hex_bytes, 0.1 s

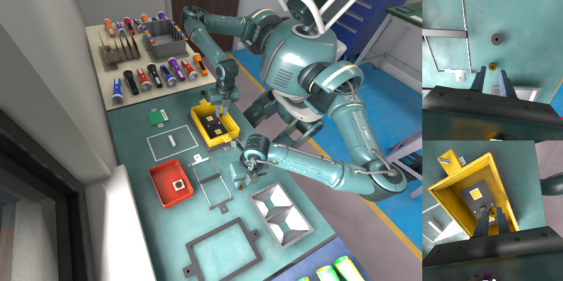R 74 605 595, -1 100 0, 97 0 25, 18. L 144 640 300, 0 100 0, 96 0 26, 30. Base. Camera 690, 4 80 60, 100 -5 0

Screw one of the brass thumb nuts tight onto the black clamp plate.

800800800800800800FEE800800800800800800BAC800800800
